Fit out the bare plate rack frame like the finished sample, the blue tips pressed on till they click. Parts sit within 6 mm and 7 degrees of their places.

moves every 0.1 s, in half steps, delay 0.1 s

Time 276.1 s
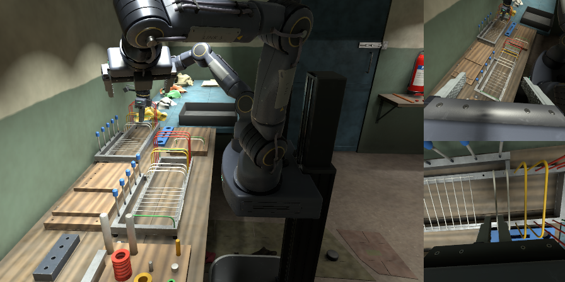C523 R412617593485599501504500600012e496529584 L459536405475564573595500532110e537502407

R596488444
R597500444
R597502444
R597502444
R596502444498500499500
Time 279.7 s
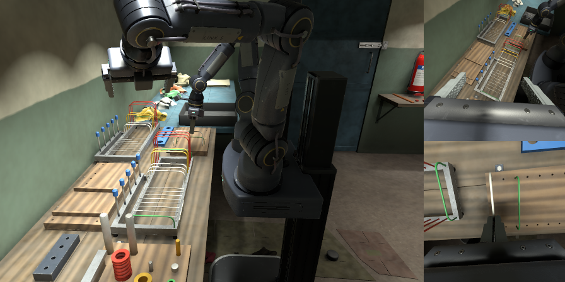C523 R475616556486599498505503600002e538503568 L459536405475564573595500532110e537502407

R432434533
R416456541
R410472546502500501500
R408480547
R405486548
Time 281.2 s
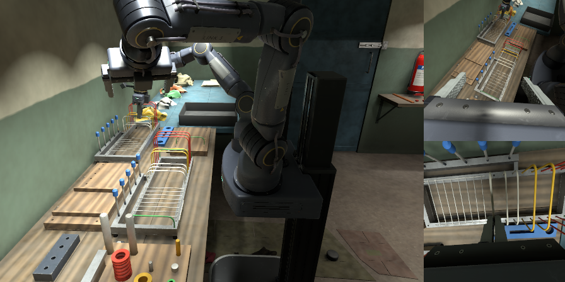C523 R406617589487599500504500600002e489535583 L458536405475564573595500533110e537502407

R495524502
hold
R503498499
hold
R503500499
R502504501
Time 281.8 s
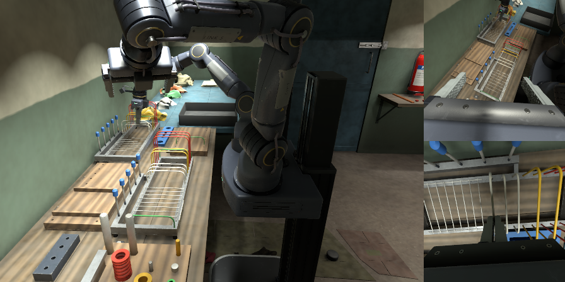C523 R405620590486599500504500600002e488536583 L459536405475564573595500533110e537502407

R500508500
R500510500
R503510499
R503510499
R502508501
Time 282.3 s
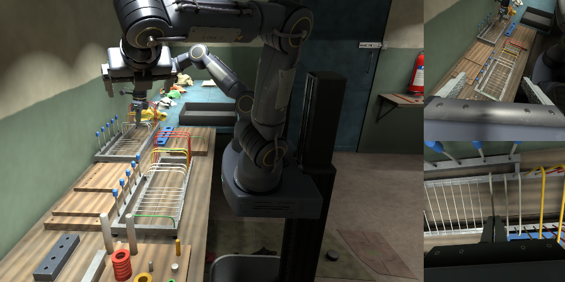C523 R405623590486599500504500600002e487537583 L459536405475564573595500533110e537502407

R502508501
R502510501
R503510499
R503510499
R502510501
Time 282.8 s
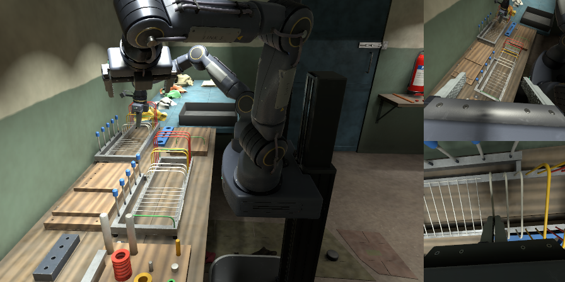C523 R405626590486599500504500600002e486539584 L459536405475564573595500533110e537502407

R502510501
R502506501
R503502499
R503500499
hold
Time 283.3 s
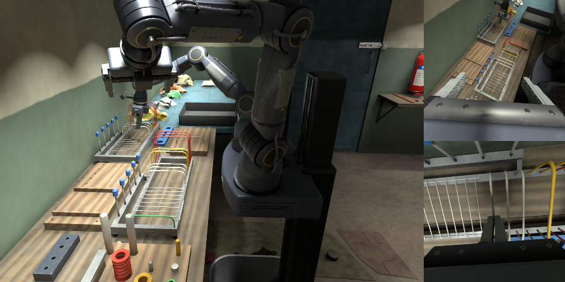C523 R405628590486599501504500600002e486539584 L459536405475564573595500533110e537502407

R502500501500500500500
R502500501500500500510
hold
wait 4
R503488499
R503468499
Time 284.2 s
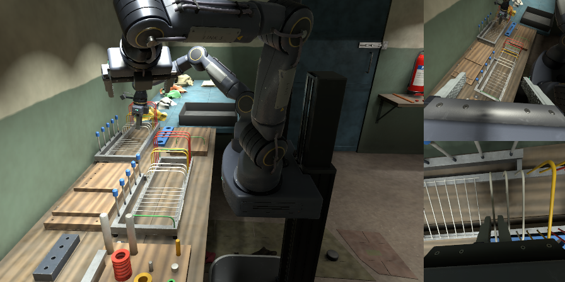C523 R405628590486599501504500600012e486539584 L459536405475564573595500533110e537502407

R515448495
R541440487
R569448481
R587470479
R596492476
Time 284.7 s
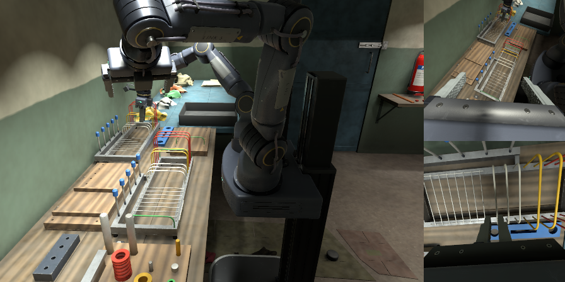C523 R415616587485599501504500600012e498526583 L459536405475564573595500532110e537502407

R602504474
R602506474e569456493
R602506474e567460491
R600506473e563464485
R600508471
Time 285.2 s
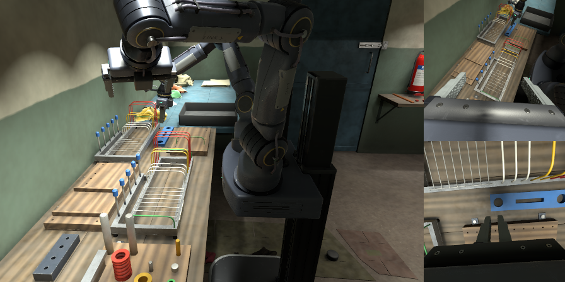C523 R442617580485599501505500600012e517513580 L459536405475564573595500532110e537502407

R602508474
R602508474
R597516474
R590528476
R573538480
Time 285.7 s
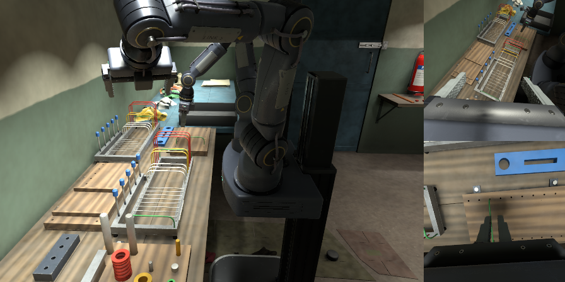C523 R467620573485599501505500600012e531506574 L459536405475564573595500532110e537502407

R545542489
R521536495
R507518498
hold
R502498501
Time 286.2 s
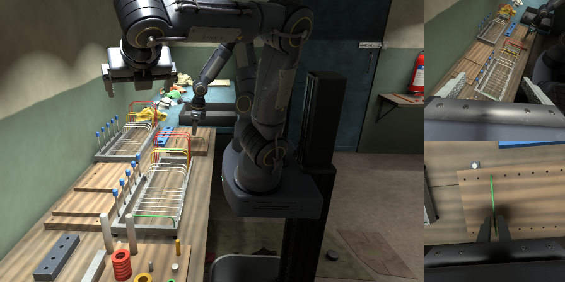C523 R478629570486599500505500600012e531506574 L459536405475564573595500533110e537502407

hold
R502504501
R500514500
R500522500
R500522500
R503518499
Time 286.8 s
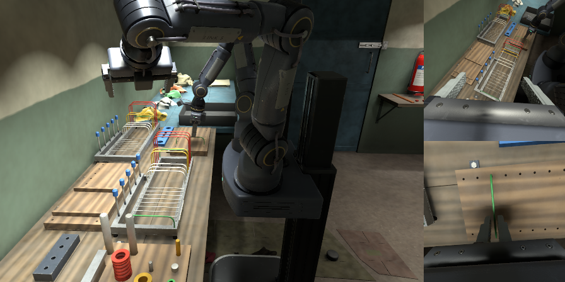C523 R477632570486599500504500600012e527508576 L459536405475564573595500533110e537502407

R503512499
R502506501
R502502501
hold
hold
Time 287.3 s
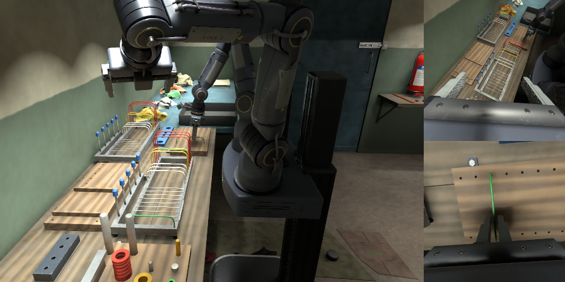C523 R478635570486599501504500600012e525509577 L459536405475564573595500533110e537502407

R502498501500500500487
hold
hold
hold
hold
hold
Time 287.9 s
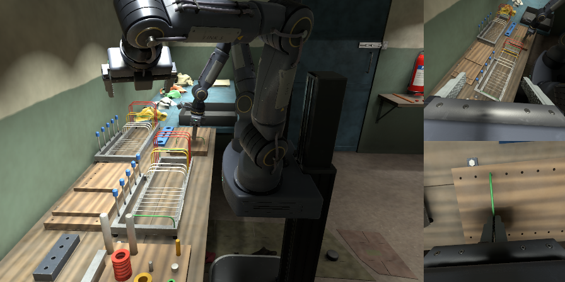C523 R478635570486599501504500600002e525509577 L459536405475564573595500533110e537502407

R503490499
R503468499
R498440499
R488418493
R468414482
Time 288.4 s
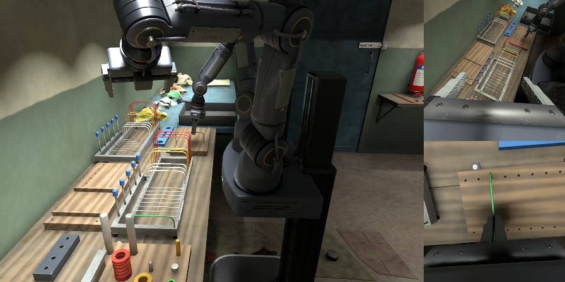C523 R477625570486599501505500600002e531506574 L459536405475564573595500532110e537502407

R442434468500500500500
R418460457
R407484451
R405496450
R405498450e412532519
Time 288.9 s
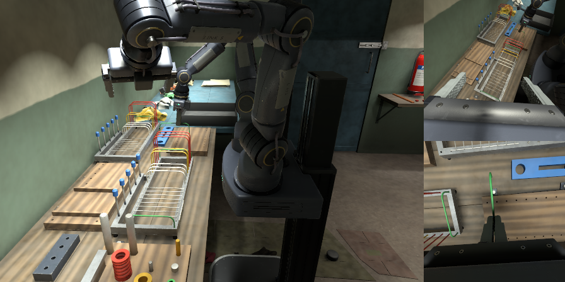C523 R455613558487599501505500600002e523508573 L459536405475564573595500533110e537502407

R405498450e413536510
R407498451e413536500
R405498450
R405498450
R407500451
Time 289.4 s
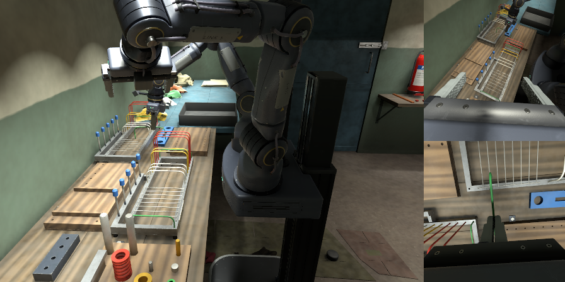C523 R428613544487599501505500600002e499518572 L459536405475564573595500533110e537502407

R405500450
R409508451
R417528454
R432542464
R462546482
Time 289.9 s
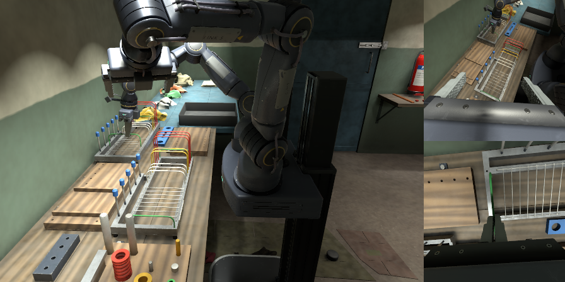C523 R406617532487599501505500600002e482528564 L459536405475564573595500533110e537502407

R485538494
R498520499
hold
hold
hold
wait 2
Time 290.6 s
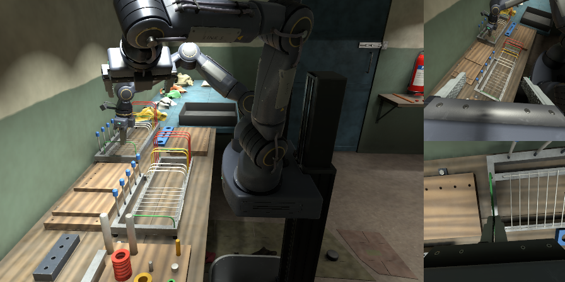C523 R403624530486599501505500600002e476534561 L459536405475564573595500533110e537502407

R502502501
R502506501497500501500
R502510501
R502510501
R502510501
R502510501
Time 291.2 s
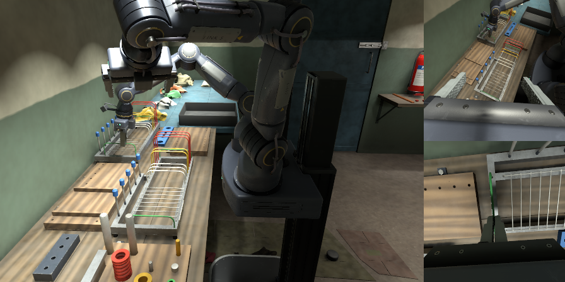C523 R402626530486599500505501600002e475535561 L459536405475564573595500533110e537502407

R502510501
R501510503
R501510503e494512504
R502510501
R502510501
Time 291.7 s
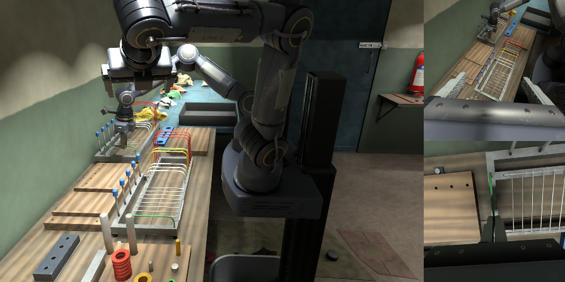C523 R402630531486599500505501600002e474537562 L459536405475564573595500533110e537502407

R502510501
R502508501
R502504501
hold
hold
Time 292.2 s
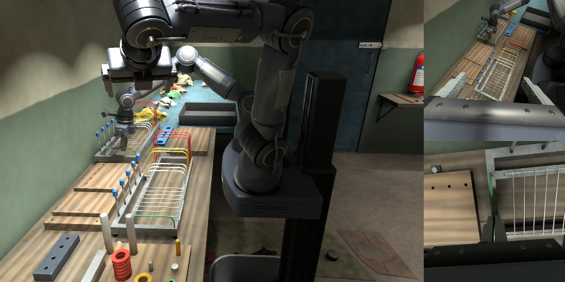C523 R402632530486599500505501600002e474538562 L459536405475564573595500533110e537502407

R502500501500500500510
hold
hold
hold
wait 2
R504486501
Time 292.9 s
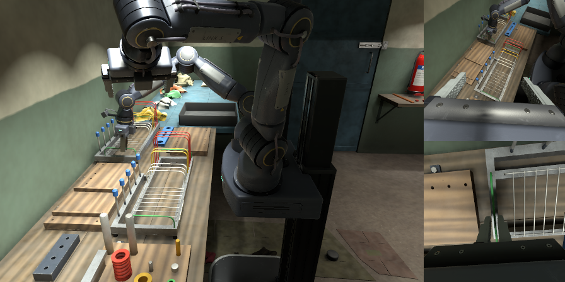C523 R402632530486599500505501600012e474538562 L459536405475564573595500533110e537502407

R504464501
R513438500
R526420499501500503500
R539410498500500504540
R546408498500500504540
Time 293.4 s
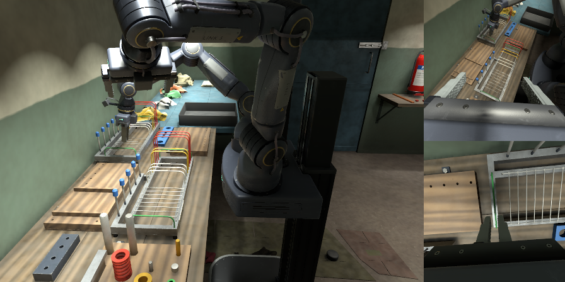C523 R407615530484599500505501600012e482528563 L459536405475564573595500532110e537502407

R548410498500500504540e559448513
R549414499502500505540e560454512
R542426501500500504540
R532444499499500502531
R520466499499500502500
